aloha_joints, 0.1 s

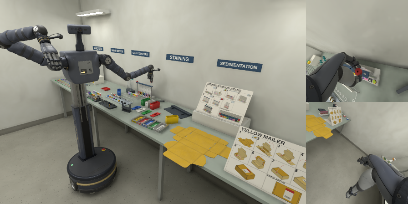R joints 9 120 21 118 109 -69 37, 425 -330 600, 0 0 -100, 100 0 0, 96, tips 15 -12 123, 21 106 124, 4 106 125, -13 107 122, -28 104 102. L joints -3 49 70 64 -13 -92 59, 101 849 243, 1 -1 -100, 71 -70 1, 18, tips 15 -30 124, 24 -63 125, 6 -63 125, -10 -43 56, -22 -41 51. Torso joints 880. Base. Camera 1573 -670 777, -64 68 -36, 72 69 2
[-0.061, 0.847, 1.219, 1.126, -0.230, -1.611, 1.037, 0.19, 0.015, -0.030, 0.124, 0.024, -0.063, 0.125, 0.006, -0.063, 0.125, -0.010, -0.043, 0.056, -0.022, -0.041, 0.051, 0.154, 2.094, 0.360, 2.061, 1.907, -1.202, 0.648, 1.00, 0.015, -0.012, 0.123, 0.021, 0.106, 0.124, 0.004, 0.106, 0.125, -0.013, 0.107, 0.122, -0.028, 0.104, 0.102, 0.880, 0.000, 0.000, 0.000]

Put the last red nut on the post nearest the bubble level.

[-0.060, 0.841, 1.211, 1.109, -0.238, -1.589, 1.050, 0.03, 0.015, -0.040, 0.121, 0.023, -0.057, 0.123, 0.006, -0.058, 0.123, -0.010, -0.043, 0.056, -0.021, -0.041, 0.052, 0.153, 2.096, 0.361, 2.061, 1.907, -1.201, 0.649, 1.00, 0.015, -0.012, 0.123, 0.021, 0.106, 0.124, 0.004, 0.106, 0.125, -0.013, 0.107, 0.122, -0.028, 0.104, 0.102, 0.880, 0.000, 0.000, 0.000]
